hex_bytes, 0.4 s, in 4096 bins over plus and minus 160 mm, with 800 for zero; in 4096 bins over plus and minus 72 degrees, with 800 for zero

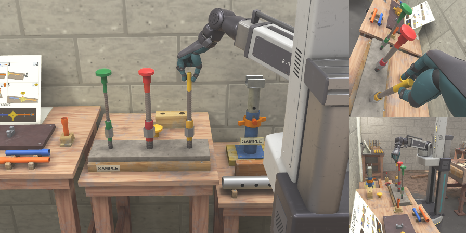R 41 480 1324, 1 100 1, -90 1 44, 16, tips 15 32 122, 24 62 123, 6 63 123, -9 31 78, -18 32 69. Base. Camera 1566, -1 43 90, 100 2 0

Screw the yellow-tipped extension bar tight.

7F27FE8047F58045FEFFF83295C7547E474E7C68007677B48017F67D68087EE7C1800800800
